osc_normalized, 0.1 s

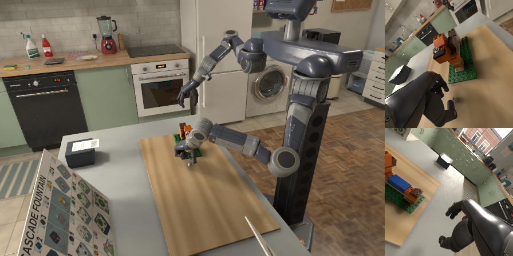R 402 -300 132, 0 0 -100, 100 -8 0, 51, tips 15 14 124, 24 80 126, 6 79 125, -10 40 66, -21 39 59. L 519 63 30, 0 0 -100, -36 93 0, 12, tips 18 -28 107, 18 -66 108, 6 -44 74, -10 -40 66, -22 -39 60. Base. Camera 767 972 699, -25 -84 -47, -95 30 -3

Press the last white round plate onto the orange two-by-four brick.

[0.000, 0.000, 0.000, 0.000, 0.000, 0.000, -0.05, 0.000, 0.000, 0.000, 0.000, 0.000, 0.000, 0.000, 0.000, 0.000, 0.000, 0.000, 0.000, 0.000, 0.000, 0.000, -0.001, 0.001, -0.016, 0.000, 0.000, 0.000, 0.75, 0.000, 0.000, 0.000, 0.000, 0.000, 0.000, 0.000, 0.000, 0.000, 0.000, 0.000, 0.000, 0.000, 0.000, 0.000, 0.000, 0.000, 0.000]
